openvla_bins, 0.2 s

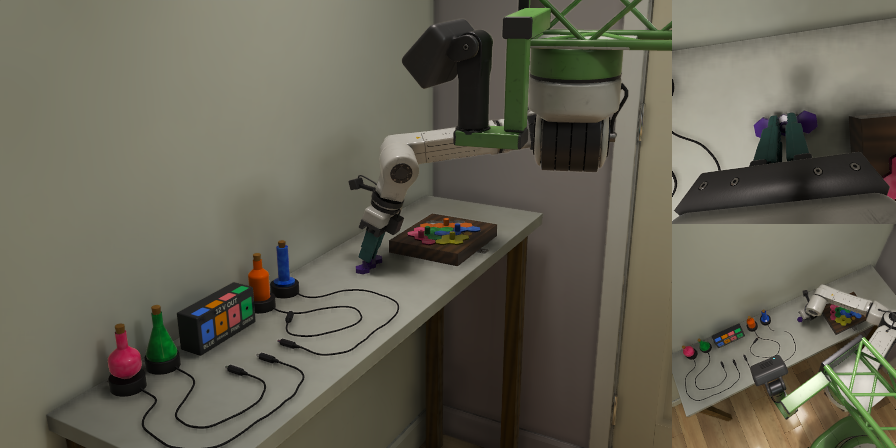R 71 65 1753, -27 83 48, 50 -31 81, 12. Base. Camera 1484, -4 -94 -34

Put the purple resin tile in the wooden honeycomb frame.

128 119 125 128 128 128 1 128 128 128
